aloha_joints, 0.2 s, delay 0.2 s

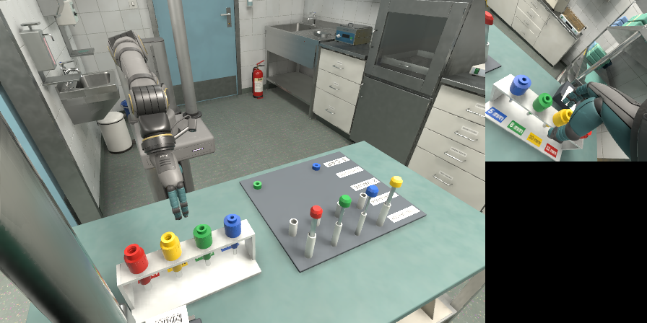R joints 21 33 24 73 -19 39 12, 640 -30 210, 1 4 -100, 100 -10 1, 52, tips 12 7 104, 17 71 105, 4 72 106. Torso joints 573. Base. Camera 1063 -58 595, -76 31 -58, 40 92 -3
[0.365, 0.574, 0.421, 1.279, -0.324, 0.687, 0.211, 0.64, 0.012, 0.007, 0.104, 0.017, 0.071, 0.105, 0.004, 0.072, 0.106, 0.573, 0.000, 0.000, 0.000]

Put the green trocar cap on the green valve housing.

[0.348, 0.425, 0.536, 1.611, -0.278, 0.523, 0.119, 0.64, 0.013, 0.008, 0.104, 0.017, 0.070, 0.105, 0.004, 0.072, 0.105, 0.573, 0.000, 0.000, 0.000]
